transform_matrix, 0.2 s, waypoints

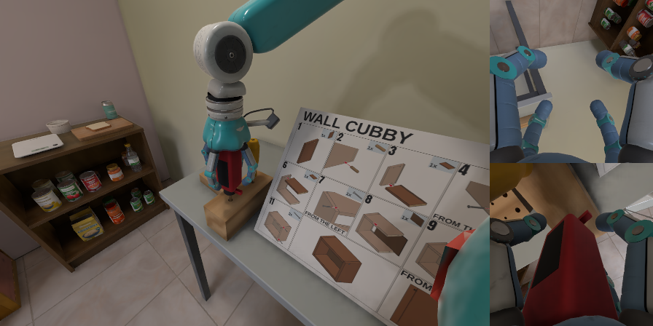R 401 -203 151, 3 -1 -100, -39 92 -2, 65, tips 0 -39 123, 39 0 124, 0 39 124, -39 0 123. L 465 273 164, 53 -24 -82, 42 91 1, 64, tips 0 39 123, 39 0 123, 0 -39 123, -39 0 123. Base. Head -37 34. Camera 147 -53 372, 67 -50 -55, -60 -80 0
right matrix: -0.919 -0.393 0.027 0.401 -0.394 0.919 -0.013 -0.203 -0.020 -0.022 -1.000 0.151; gripper: 0.065; thumb: 0.000 -0.039 0.123; index: 0.039 0.000 0.124; middle: 0.000 0.039 0.124; ring: -0.039 0.000 0.123
left matrix: -0.740 0.418 0.527 0.465 0.345 0.908 -0.236 0.273 -0.577 0.007 -0.816 0.164; gripper: 0.064; thumb: 0.000 0.039 0.123; index: 0.039 0.000 0.123; middle: 0.000 -0.039 0.123; ring: -0.039 0.000 0.123
base: 0.000 0.000 0.000
head: -0.645 0.585

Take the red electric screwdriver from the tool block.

right matrix: -0.919 -0.393 0.027 0.400 -0.394 0.919 -0.013 -0.203 -0.020 -0.023 -1.000 0.151; gripper: 0.059; thumb: 0.000 -0.035 0.123; index: 0.034 0.000 0.124; middle: 0.000 0.034 0.124; ring: -0.035 0.000 0.123
left matrix: -0.744 0.415 0.523 0.465 0.345 0.910 -0.231 0.272 -0.571 0.009 -0.821 0.164; gripper: 0.065; thumb: 0.000 0.040 0.123
